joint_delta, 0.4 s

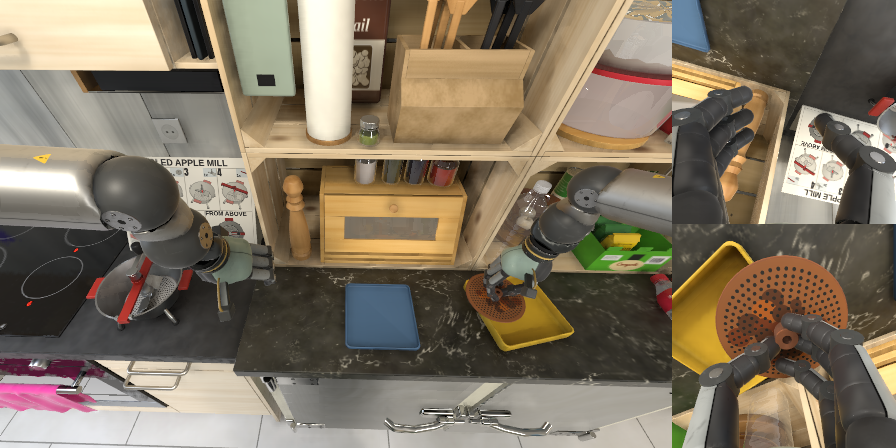R joints 102 64 -118 100 -68 5 55, 502 -391 111, 3 9 -100, 35 93 9, 10, tips 0 -12 144, 23 7 146, 0 16 147, -23 -3 141. L joints 114 47 -111 138 -72 -15 98, 467 176 230, 41 -7 -91, -12 98 -13, 59, tips 0 39 145, 23 -38 147, 0 -37 147, -23 -37 146. Torso joints 895. Base. Camera 137 -1 699, 71 0 -71, 0 -100 0

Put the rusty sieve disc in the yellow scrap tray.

R488517456365543554362490t500518491i500489495m500480491r500500500 L499500499499501499499501m500500500r500500500 B500500500
